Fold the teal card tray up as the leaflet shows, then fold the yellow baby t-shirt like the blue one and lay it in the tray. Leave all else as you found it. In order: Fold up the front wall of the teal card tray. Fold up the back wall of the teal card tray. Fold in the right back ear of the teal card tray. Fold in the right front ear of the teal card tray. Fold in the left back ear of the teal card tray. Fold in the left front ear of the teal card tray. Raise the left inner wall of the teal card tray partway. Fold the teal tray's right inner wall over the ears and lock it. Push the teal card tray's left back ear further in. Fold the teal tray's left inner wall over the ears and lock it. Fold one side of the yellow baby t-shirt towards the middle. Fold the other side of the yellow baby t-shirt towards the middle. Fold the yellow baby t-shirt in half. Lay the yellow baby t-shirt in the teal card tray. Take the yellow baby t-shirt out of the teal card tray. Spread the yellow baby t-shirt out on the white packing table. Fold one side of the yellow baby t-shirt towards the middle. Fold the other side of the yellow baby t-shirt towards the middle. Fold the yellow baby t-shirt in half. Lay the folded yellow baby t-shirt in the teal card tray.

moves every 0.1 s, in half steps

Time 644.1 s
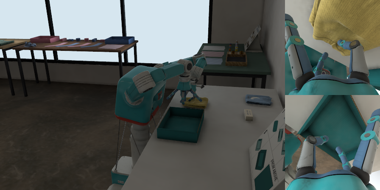C521 R553661638500600500472500404032t500477623i597500608m500523623r404500609e495615594 L567687714471594518581534451040t500526623i597500608m500473623r404500609e601636774

L471498509
L477498508
L485492508
L491482506
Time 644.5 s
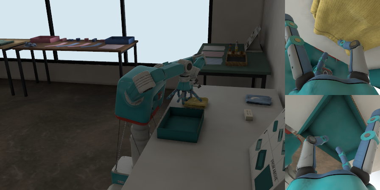C521 R553661638500600500472500404032t500477623i597500608m500523623r404500609e495615594 L563687715471594518580534451040t500526623i597500608m500473623r404500609e601635775

L493472506
L497466503
L501472504498506499500
L505482505493512498500
